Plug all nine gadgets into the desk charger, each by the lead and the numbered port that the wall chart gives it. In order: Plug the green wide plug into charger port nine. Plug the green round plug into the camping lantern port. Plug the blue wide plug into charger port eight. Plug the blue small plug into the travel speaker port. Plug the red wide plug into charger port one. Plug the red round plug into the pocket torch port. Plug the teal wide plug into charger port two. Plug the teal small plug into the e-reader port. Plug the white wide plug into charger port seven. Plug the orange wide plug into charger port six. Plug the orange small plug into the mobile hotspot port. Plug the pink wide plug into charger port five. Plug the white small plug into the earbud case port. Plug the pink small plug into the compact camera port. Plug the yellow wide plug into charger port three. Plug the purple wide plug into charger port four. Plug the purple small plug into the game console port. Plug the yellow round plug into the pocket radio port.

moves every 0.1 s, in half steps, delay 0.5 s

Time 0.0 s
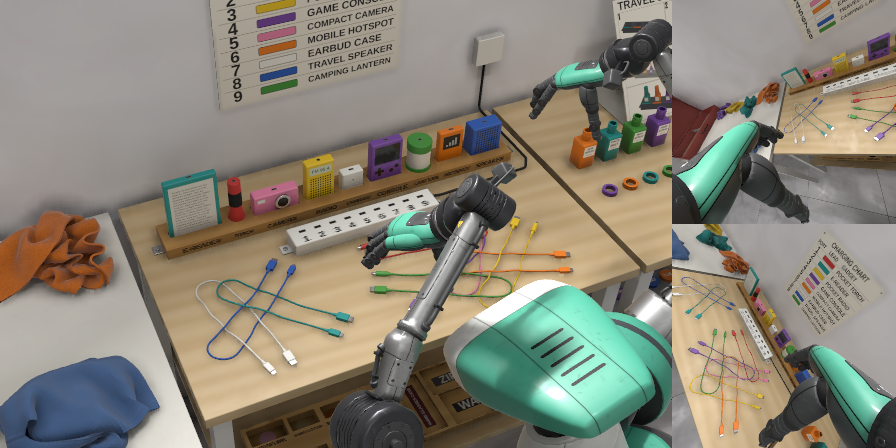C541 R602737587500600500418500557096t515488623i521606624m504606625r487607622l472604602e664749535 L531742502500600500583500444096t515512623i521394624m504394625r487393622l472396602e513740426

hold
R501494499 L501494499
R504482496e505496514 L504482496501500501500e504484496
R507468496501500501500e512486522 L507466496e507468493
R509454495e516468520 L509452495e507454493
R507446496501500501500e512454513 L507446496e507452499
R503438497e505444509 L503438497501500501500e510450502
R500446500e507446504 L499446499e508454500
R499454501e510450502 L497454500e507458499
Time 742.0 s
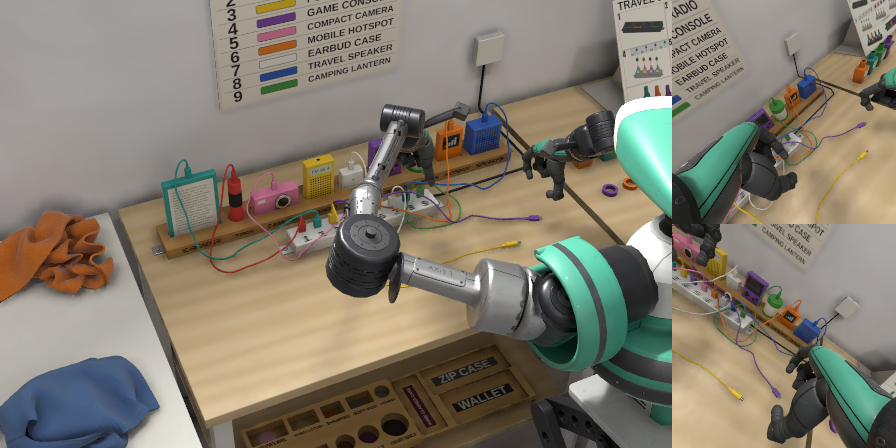C541 R603793607493600495459502591031t516515609i516579611m506544574r490540566l479539559e702737600 L548775599533594491502490401011t516472625i515435626m506457574r490460566l479461560e510730496

R510556523500512497500t500501500r500500501e493528504 L531488493497532467500
R508540517500506500500t500501500i500499500e497518500 L523488495499524476500
R507530510500504500500t500504500i500496499m501500499r500500499l500500499 L516494496499516484500
Rt500501500i500499500m501500500r500500499l500499500 L509496495
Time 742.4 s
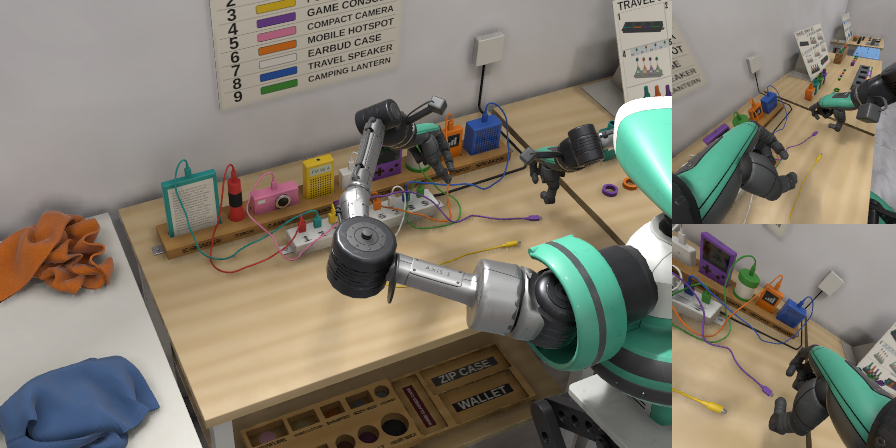C541 R606803615499600499482501598020t517523606i517573607m506544574r490540566l479539559e696739602 L557771596554581476469492405011t516472625i515435626m506457574r490459566l479461560e510735501

R501504501t500501500i500498500l500499500 L503500497
Rt501504499i501495499m500500498r500500498l500500499 L500500500499500499500
Rt500501500i500499500m499500500r500500501l500501500 L500500500
Ri499502501m500500501r500500501
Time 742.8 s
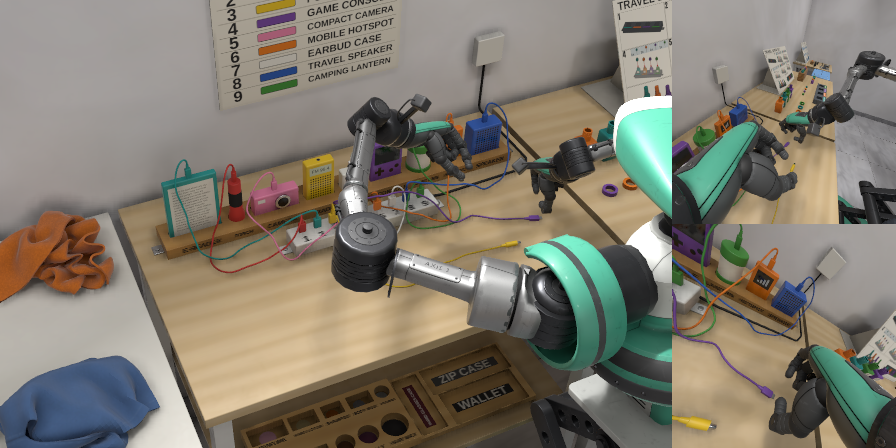C541 R608813620500600499490501599018t517523606i517569607m506544574r490540566l479539559e694744602 L563768595563569463450499414011t516472625i515435626m506457574r490459566l479461560e512740508

Ri499503501
hold
R501498499
L501500501
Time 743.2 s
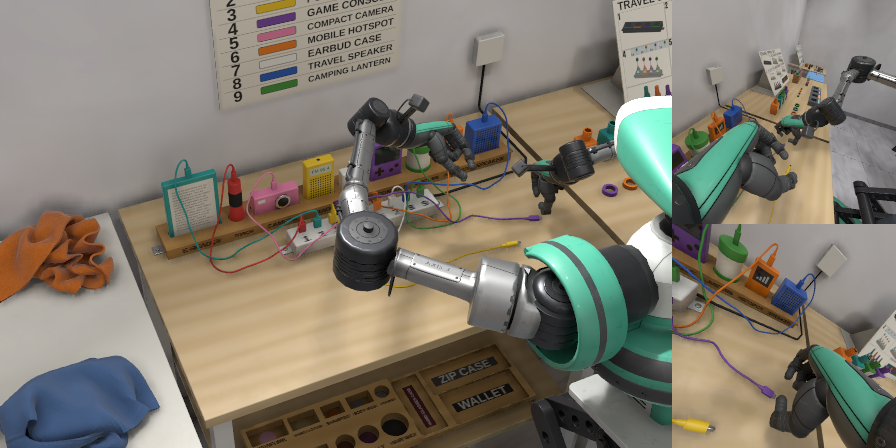C541 R608814620500600499491501600013t517527606i518565607m506544573r490540565l478539559e694745602 L563768594563567461448500415011t516472625i515435626m506457574r490459566l479461560e512740509

hold
hold
hold
R501506501
R501516501500502500500
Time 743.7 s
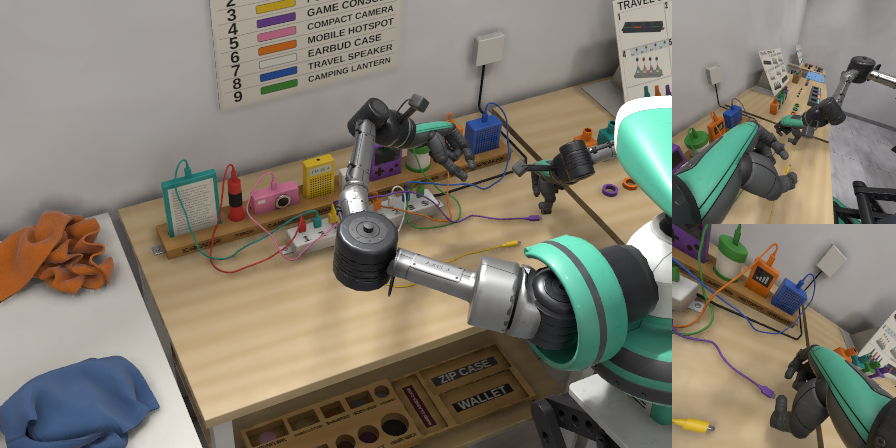C541 R609814620500600499490501600015t517526606i517568608m507544574r490540566l478539559e694745602 L563768594563567461448500415011t516472625i515435626m506457574r490460566l479461560e512740509

R503528500
R501536499500502500500
R500540500500502500500
R500540500
R500534500
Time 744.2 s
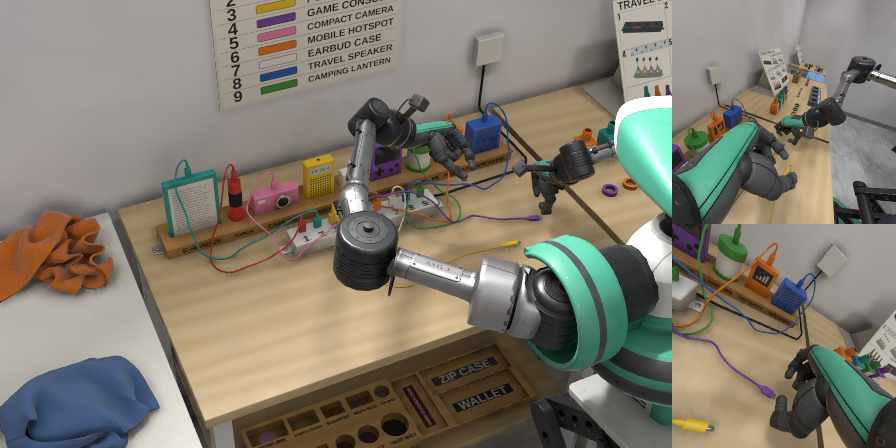C541 R609815620500600499491501600015t517526606i517568608m507544574r490540566l478539559e694745602 L564768594563567461448500415011t516472625i515435626m506457574r490460566l479461560e512740509

R500524500e493506501
R500516500
R500510500
hold
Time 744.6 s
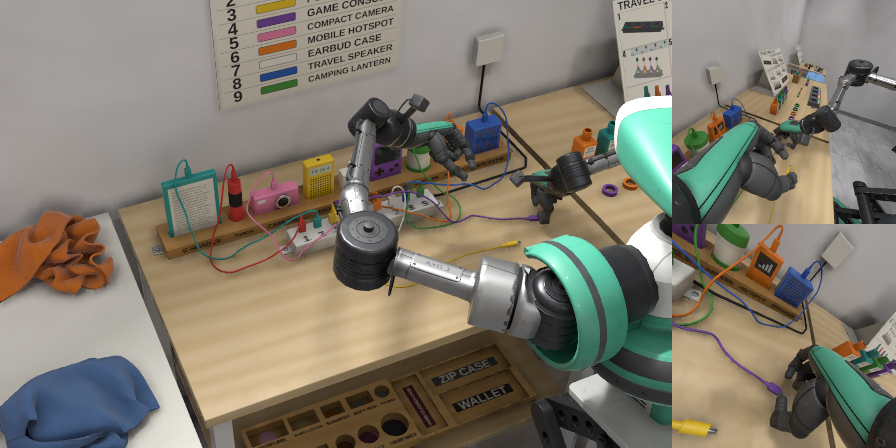C541 R609822620500600499492501600015t517526606i517568608m507544574r490540566l478539559e693748602 L564768594563567461448500415011t516472625i515435626m506457574r490459566l479461560e512740509

hold
Ri500501501
Rt501500500
Rt501502500i500498501
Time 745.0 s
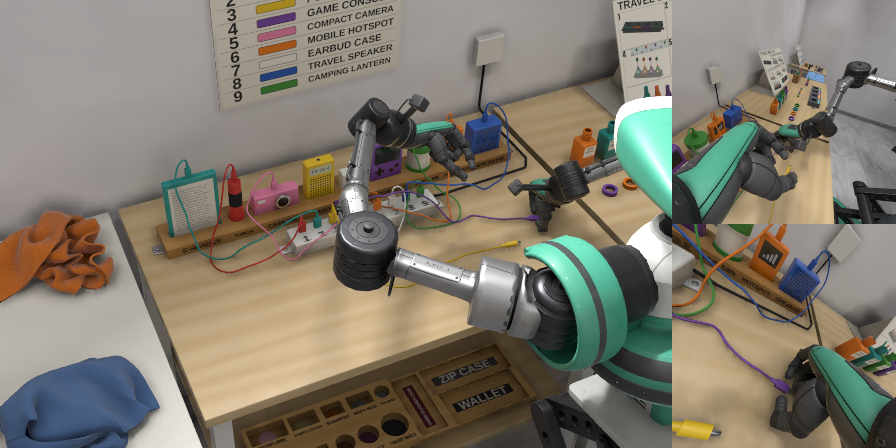C541 R609827620500600499492501600015t517526606i517567607m507544574r490540566l478539559e692750602 L564768594563567461448500415011t516472625i515435626m506457574r490460566l479461560e512741509

Rt501505501i501496501
Ri500496501
Rt500503500i500496501
Rt500502500i500495501
Rt500502500
Rt500502500i501495500
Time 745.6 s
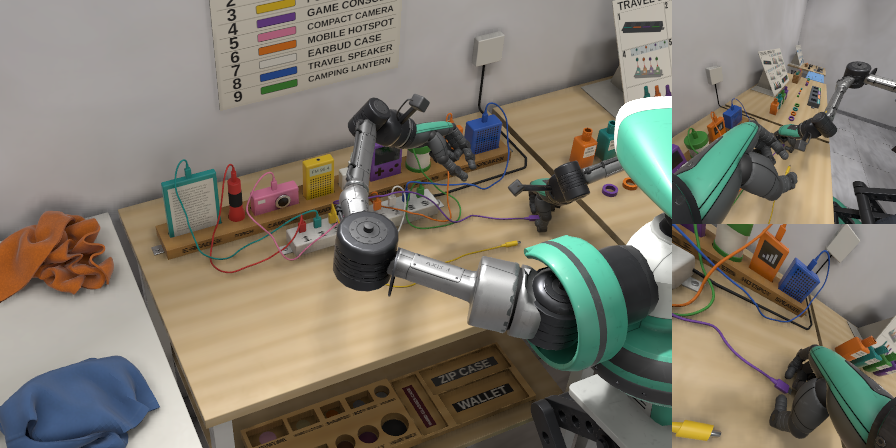C541 R609827621500600499492501600013t517527606i517567607m507544574r490540566l478539559e692750602 L564768594563567461448500415011t516472625i515435626m506457574r490460566l479461560e512741509

Rt500503500i501495500
Rt500503500i500495500
Rt500500499i500499500
Rt500502498i500498498m500500498r500500498l501500499
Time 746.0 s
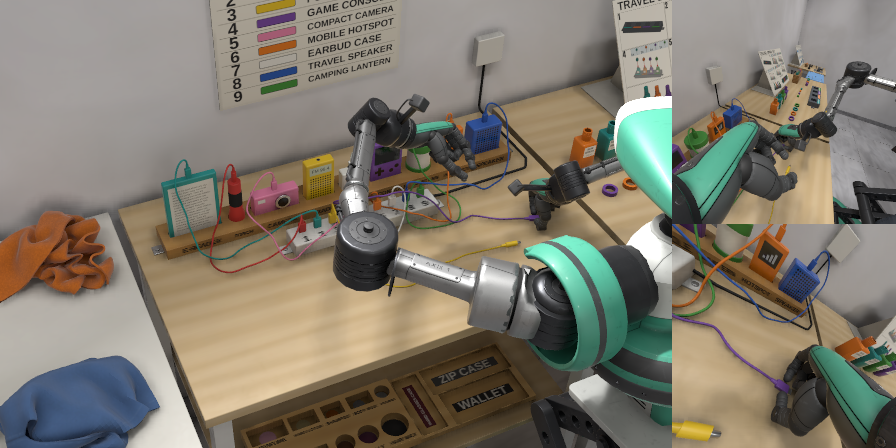C541 R609827621500600499492501600006t518531606i518561608m507544574r490540566l478539559e692750602 L564768594563567461448500415011t516472625i515435626m506457574r490460566l479461560e512741509

Rt501505497i501496497m500500497r500500497l501500497
Rm500500497r500500497
Rt501505498i501494498m500500497r500500497l501500497
Rt500505498m500500497r500500497
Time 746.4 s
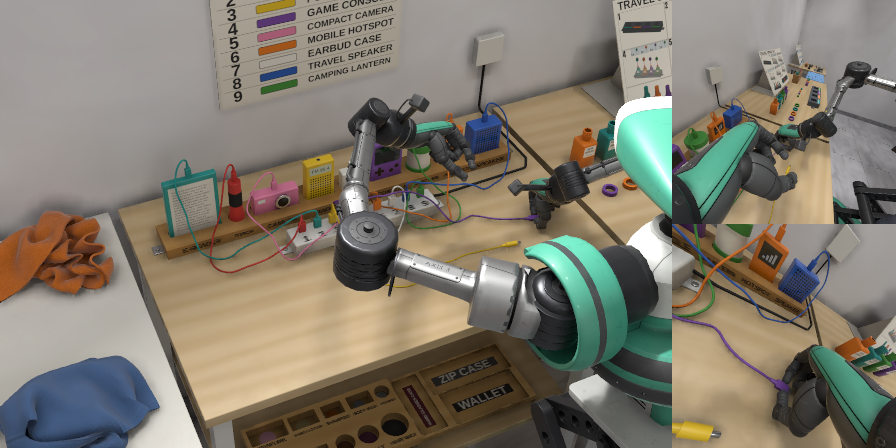C541 R609827621500600499492501600002t517533607i518558608m507544574r490540566l478539559e692750602 L564768594563567461448500415011t516472625i515435626m506457574r490460566l479461560e512741509

Rm500500497r500500497l500500498
Rm500500497r500500497l500500498
hold
Rm500500497r500501497l500501498
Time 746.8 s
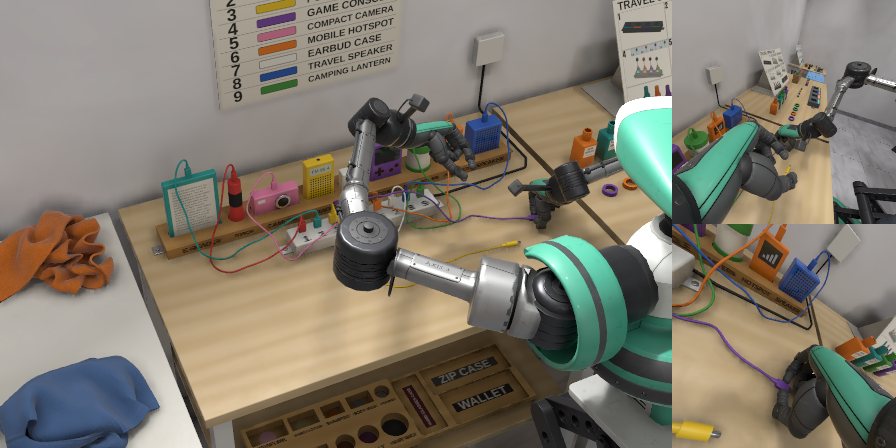C541 R609827621500600499492501600002t518534606i519558607m507544571r490540563l479540557e692751602 L564768594563567461448500415011t516472625i515435626m506457574r490460566l479461560e512741509

hold
Rm500500497l500501498
Rt500506497i501493497m500501498r500501499l500501499
R501502499t501508496i502492496l500501499
R501496499i502491496m500501499r499502499
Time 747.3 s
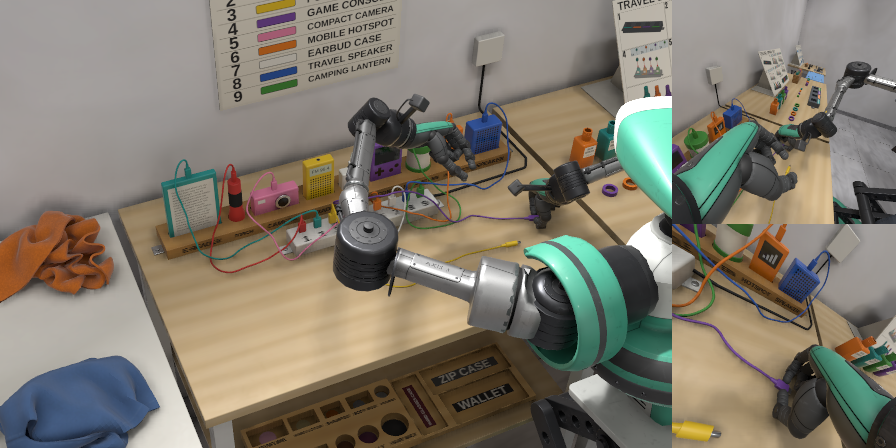C541 R609827621500600499492501600002t518534606i519558607m507544567r490540559l479540554e692750602 L564768594563567461448500415011t516472625i515435626m506457574r490460566l479461560e512741509

R500484497t501509496
R500470497 L501498499
R499452499497500503500 L504494499
R497442497494500505500 L509490497e500510503
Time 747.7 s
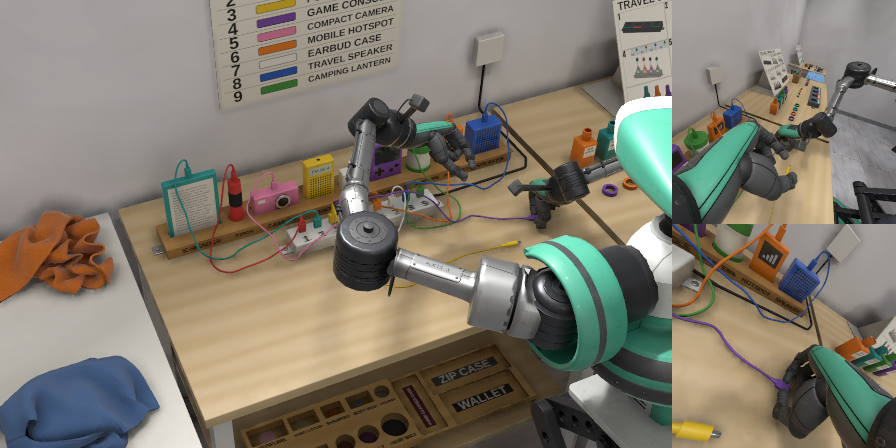C541 R609827621500600499492501600002t518534606i518558607m507544563r490541557l478541551e692750602 L564768594563567461448500415011t516472625i515435626m506457574r490460566l479461560e512741509

R493436493487500509500 L517484498e500512503
R491442487477500516500 L523480498e500506503
R484450482467498523500 L528476498
R478460479458496528500e536496491 L531474498
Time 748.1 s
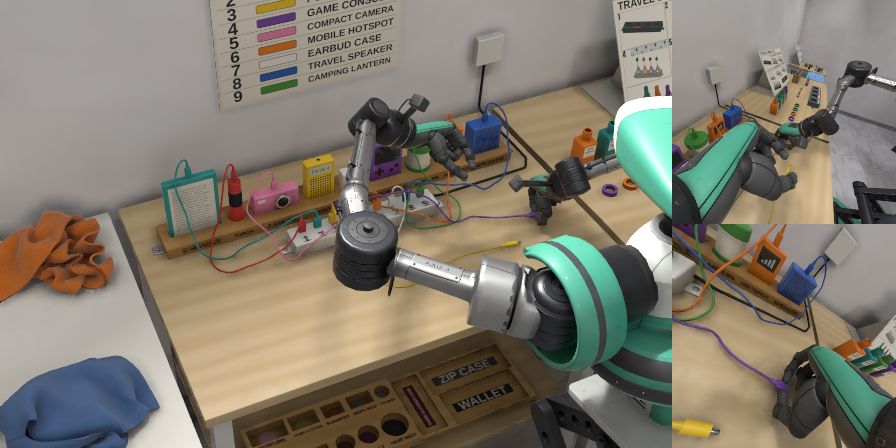C541 R609823620500600499492501600002t518534606i520557608m507545563r490543556l478542551e692749602 L564768594563567461448500415011t516472625i515435626m506457574r490460566l479461560e512741509

R475464476454496532500 L530480500
R475466476452496534500 L525490501
R475470474452496534500 L520506504
R474472475452496534500 L515514505
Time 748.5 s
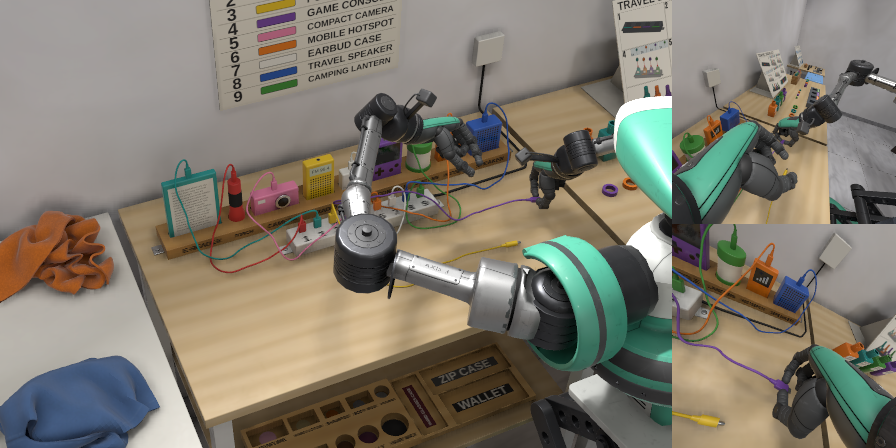C541 R607811618491599487492512599002t518534606i520557608m507545563r490543556l478542551e697745602 L567764594563567461448500415011t516472625i515435626m506457574r490460566l479461560e512742510

R473472474452496534500 L513520505
R473472474451498535500 L511520503
R474472472451498535500 L510520505
R473472471452496534500e502534496 L511522506
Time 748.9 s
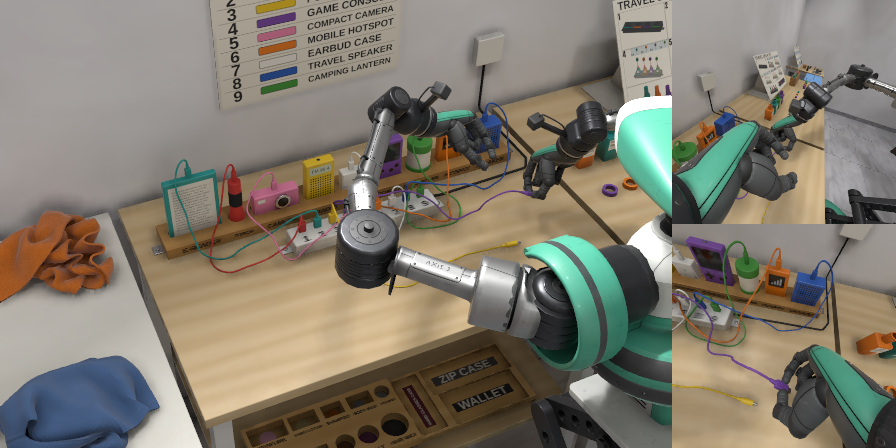C541 R601803612472586457483540590002t518534606i520557608m507545563r490543556l478542551e704746600 L573761594563567461448500415011t516472625i515435626m506457574r490460566l479461560e513740510

R471474472452496534500e497536497 L513524505
R471474472452496534500 L513522505
R474478475456498530500 L510520505
R478478477462498527500 L508516503
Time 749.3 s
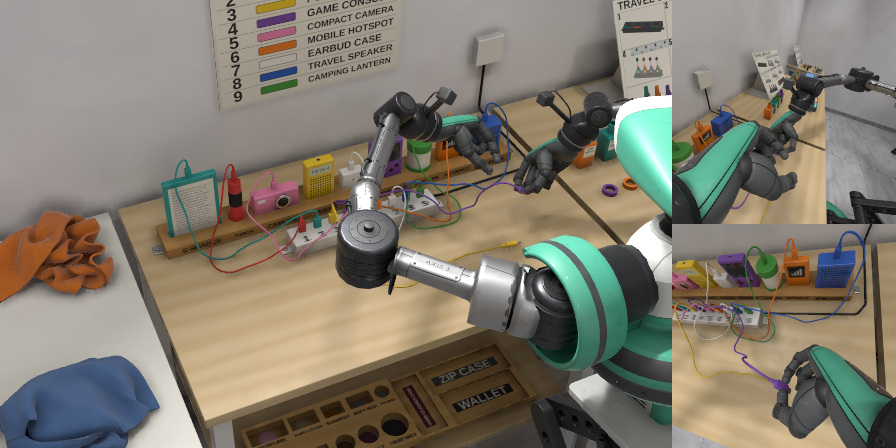C541 R595796606455558432470562573002t518534606i520557608m507545563r490543556l478542551e707752599 L575765595563567461448500415011t516472625i515435626m506457574r490460566l479461560e513742512

R484486482472498520500 L506512503
R489492488483498514500 L504506502
R495494494491500505500
L501500499
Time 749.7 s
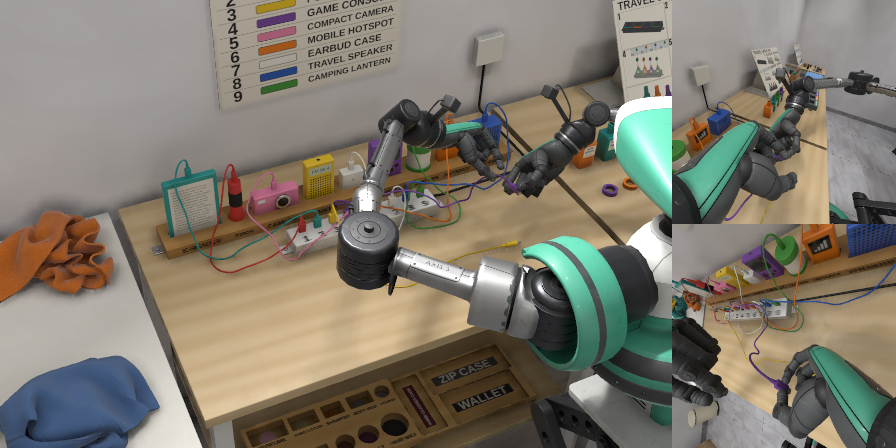C541 R589789600448522417453573549002t518534606i520557608m507545563r490543556l478542551e707759598 L578770596563567461448500415011t516472625i515435626m506457574r490460566l479461560e513744513

hold
hold
hold
hold
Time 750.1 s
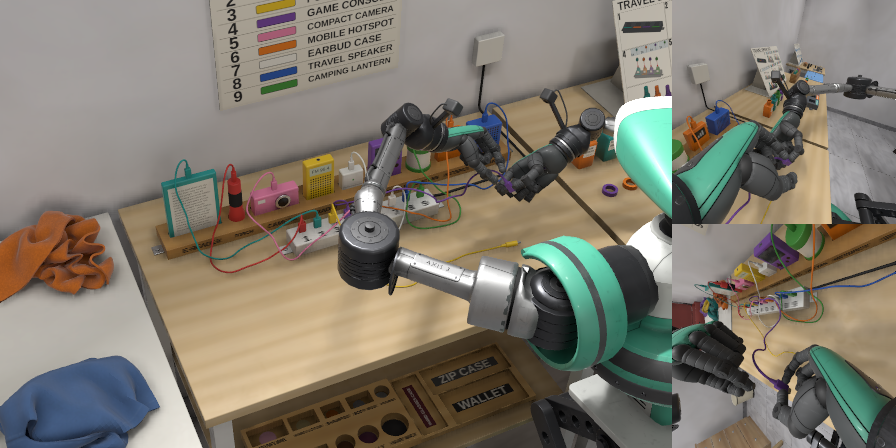C541 R586786597448501415443574535002t518534606i520557608m507545563r490543556l478542551e705766597 L579772597563567461448500415011t516472625i515435626m506457574r490459566l479461560e514745514

hold
R500502497
L500500500
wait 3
L506500500
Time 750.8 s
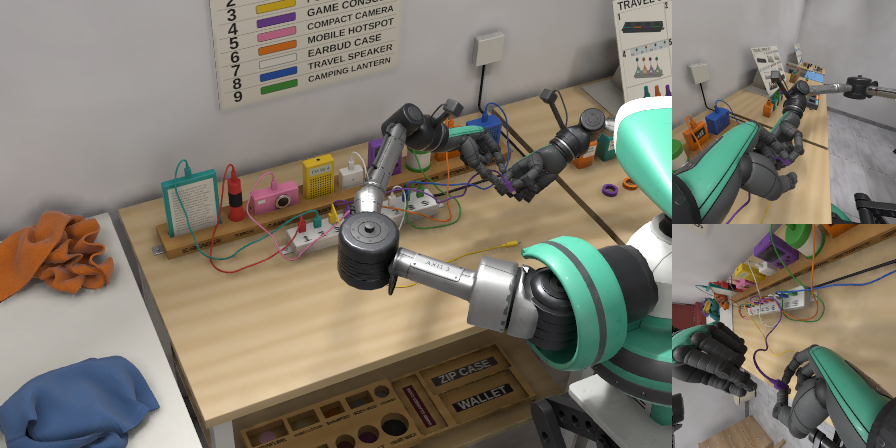C541 R586786596447500415443575535002t518534606i520557608m507545563r490543556l478542551e705766597 L579772597563567461448500415011t516472625i515435626m506457574r490460566l479461560e514745514

L513502505
L519506509501498501500
L524508514500498503500
L522514515500498503500e508494517
L516520515
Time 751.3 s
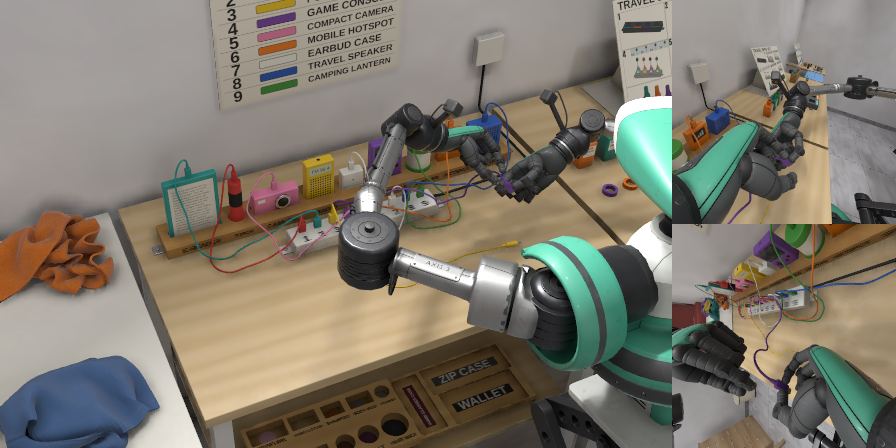C541 R586786596447500415443575535002t518534606i520557608m507545563r490543556l478542551e705766597 L579772597563567461448500415011t516472625i515435626m506457574r490459566l479461560e514745514

L510524510
L504528504500498500500
L501524499
L503520497
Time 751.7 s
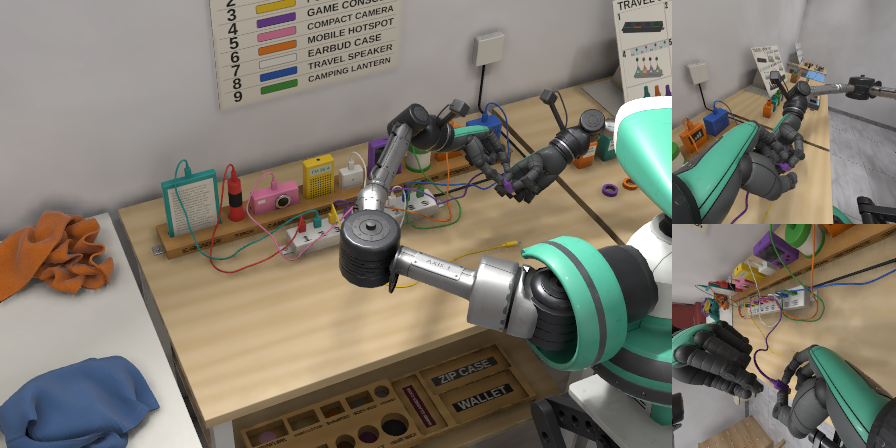C541 R586786596447500415443575535002t518534606i520557608m507545563r490543556l478542551e705766597 L582773599563567462448500414011t516472625i515435626m506457574r490460566l479461560e514745516

Rt502508496i501491494 L504514496
L506508497
L503504497
Lm500499501
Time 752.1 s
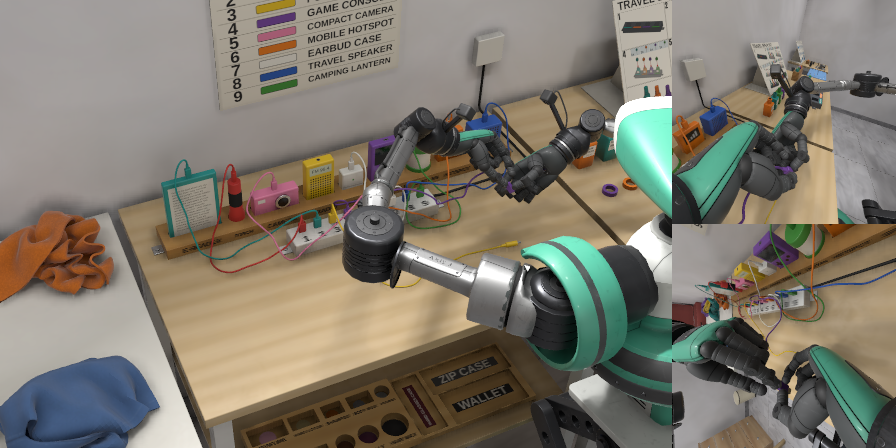C541 R586786596447500415443575535002t518534606i520557608m507545563r490543556l478542551e705766597 L585778601563568462449499414011t516472625i515435626m506457574r490460566l479461560e516746518

hold
hold
hold
L503500500500506503500t499494500i500505500m500500501
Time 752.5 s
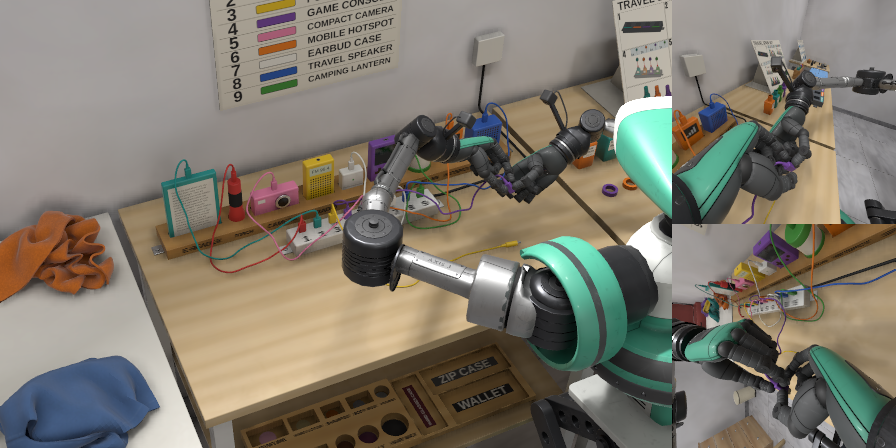C541 R586786596447500415443575535002t518534606i519557608m507545563r490543556l478542551e705767597 L585781600563568462450499414011t516472625i515435626m506457574r490460566l479461560e515747518

L506498500500512506500
L506498500500510506500t500494500i501506500
Lt500495500i501506500
Lt500495500i500506500
Lt500495500i500506500
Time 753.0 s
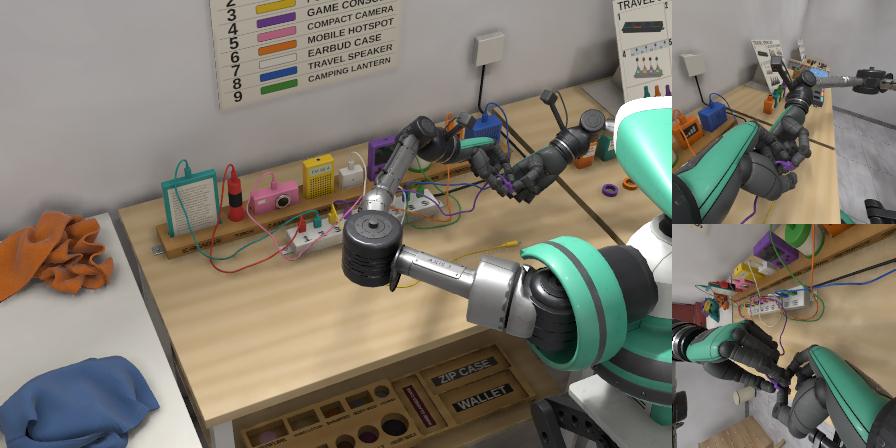C541 R586786596447500415443575535002t518534606i519557607m507545563r490543556l478542551e705767597 L585782600563568462449499414011t516472625i515435626m506456574r490460566l479461560e515747518

Lt500498499i500503499
Lt501492497i502509497m500500499r500500499l500500499
Lt501487496i502514495m500500497r500500497l500500497
Lt501486496i502515495m500500497l501500497
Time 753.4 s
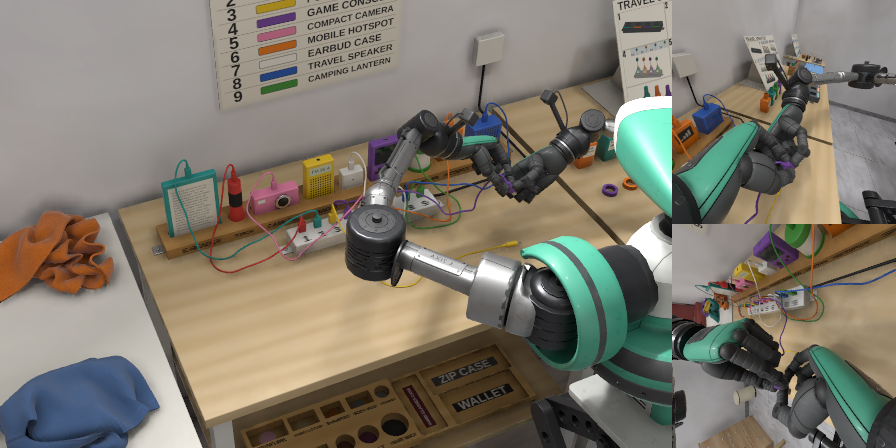C541 R586786596447500415443575535002t518534606i519557607m507545563r490543556l478542551e705767597 L586782600559569459445497417000t515464625i516442626m506457573r490460566l479461560e517747520

Lm500500497r500500497
Lm500500497r500500497l501499498
Lm500500497l500500498
Lm500500497r500500497l500500498
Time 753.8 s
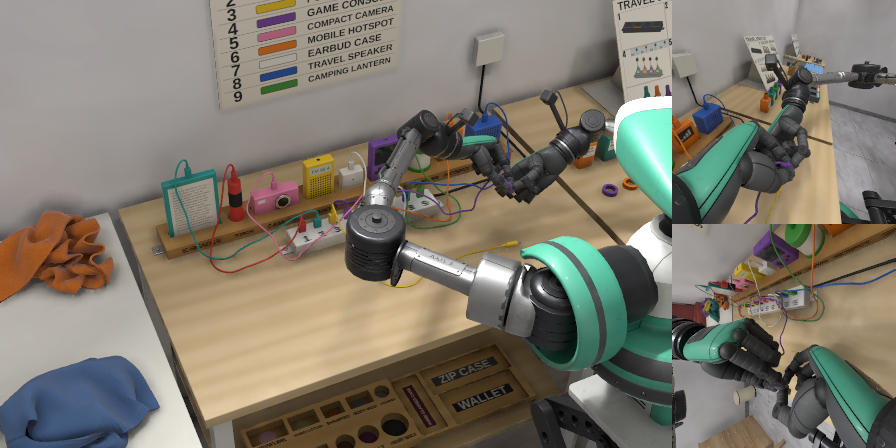C541 R586786596447500415443575535002t518534606i519557607m507545563r490543556l478542551e705767597 L586782600559569459445497417000t515463624i516444626m506457572r490460566l479461559e517747520

Ri501491495 Lm500500497r500500497l500500498
Rt501504499i501496498
Rt500500499i501500500 Lm500500497r500499497l500499498
Rt500499500i500501500
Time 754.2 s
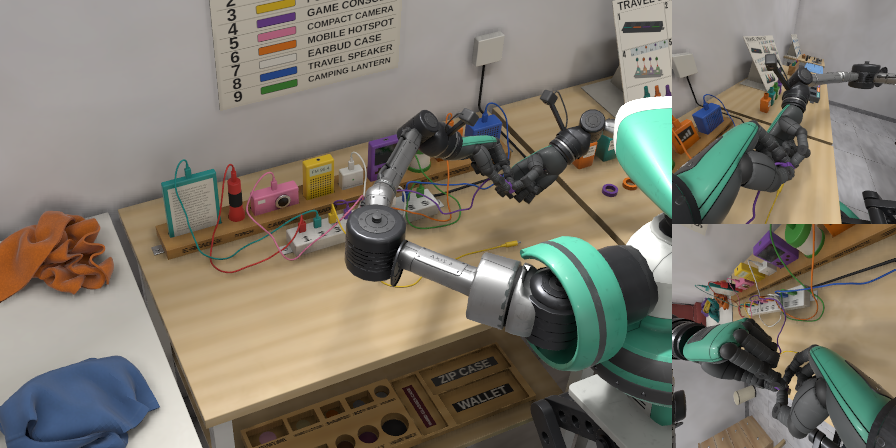C541 R586786596447500415443575535002t518534606i519557607m507545563r490543556l478542551e705767597 L586782600559569459445497417000t515462625i516444626m506456568r490460562l479460555e517747520

Rt500498500i499502500
Rt501497500i500502500 Lm500499499r499499499l500499499
Rt500497500i500503500
Rt500496500i500506500m500499505r500498503l500500502
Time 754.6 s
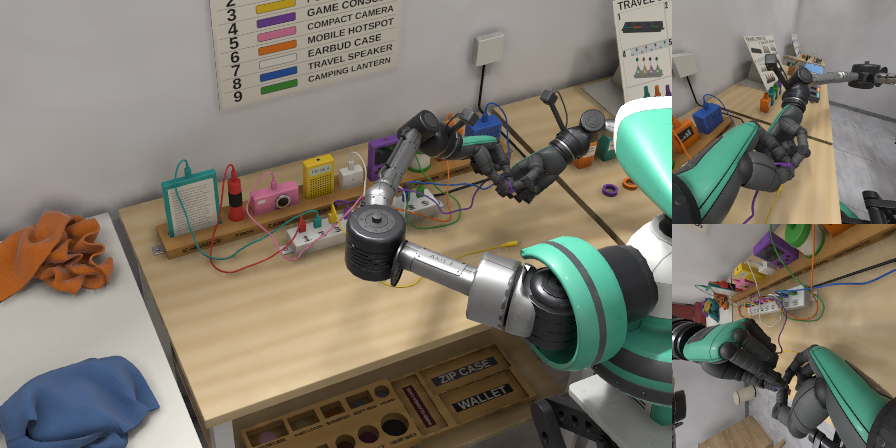C541 R586786596447500415443575535003t518534607i519557608m507545563r490543556l478542551e705767597 L586782600559569459445497417000t515462625i516445626m506456565r491460559l479460553e517747520

Rt499498500i499505500m500498507r500498506l500499504 Lr500499499
Rt499500500m500498508r500498506l501497504
Ri499501500m500500506r500500502l501498505
Rr500500502l500500503
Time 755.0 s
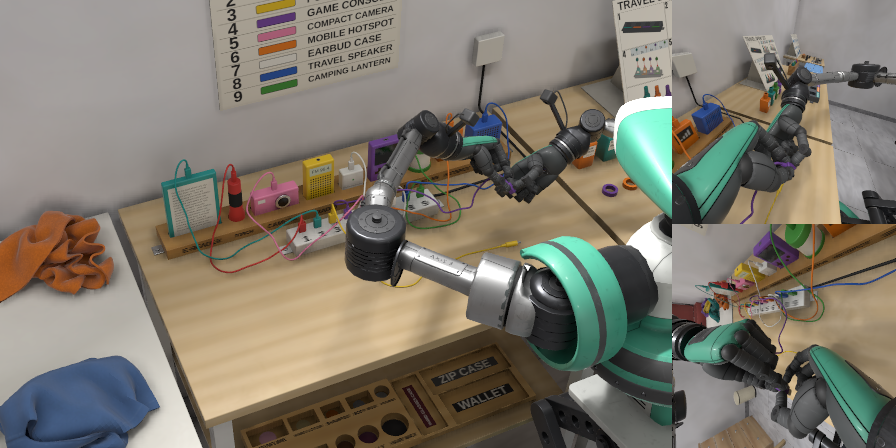C541 R586786596447500415443575535007t518531607i519559608m507545563r490543556l478542551e705766597 L586782600559569459445497417000t514462625i516445626m506456563r490458557l478459551e517747520

Rm499501502r500500502l500500503
Rr500499503
Rm500500501r500500502
R503500500r500500502l501500501
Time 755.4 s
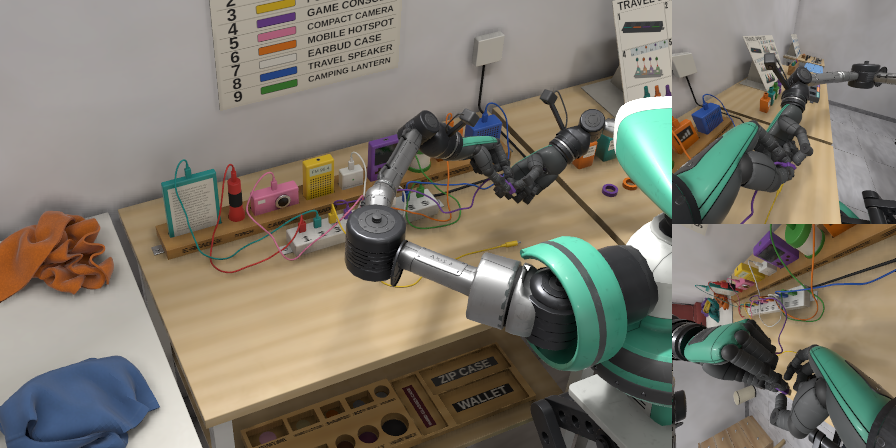C541 R586786596447500415443575535011t517528607i518565608m507543571r490540562l478540555e705766597 L586782600559569459445497417000t514462625i516445626m506455563r490457556l478459551e517747520

R506502500
R511506503
R520510506
R528514515 L494498503500498503500
R537514525 L485496511501494507500
